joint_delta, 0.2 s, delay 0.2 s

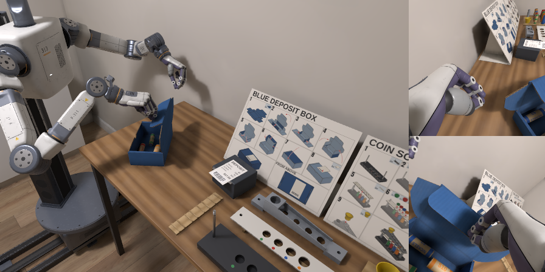R joints 33 36 -30 124 23 -74 33, 574 -151 965, 39 10 -92, 89 23 40, 0, tips 14 41 124, 23 47 124, 6 48 124, -10 41 61, -21 40 56. L joints 55 38 -48 106 49 -67 62, 617 94 975, 7 -50 -86, -100 -2 -7, 0, tips 16 -43 124, 23 -53 125, 6 -50 125, -10 -41 61, -21 -40 55. Torso joints 654. Base. Camera 914 -1066 1553, -12 80 -58, 99 15 0

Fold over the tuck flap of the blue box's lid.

R543579623432794488427501t501503499i501502501m499501501r499501498l501501498 Lt500496498i500501499m500501499r500500500l501500501 B500500500
